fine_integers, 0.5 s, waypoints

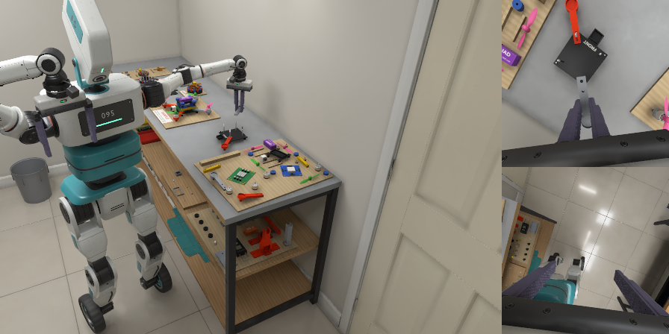R 318 -194 403, 0 0 -100, 0 -100 0, 128. L -24 783 120, 0 0 -100, -85 -53 0, 17. Base. Camera 1452 -514 1020, -61 58 -54, 67 74 3
31804,-19401,40344,-31405,3,-6,12800,-2417,78348,11961,-27424,15253,-2,1670,0,0,0

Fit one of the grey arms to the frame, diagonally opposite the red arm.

31810,-19396,40341,-31407,2,-6,12800,-2322,78285,8501,-27427,15245,15,0,-5,5,1
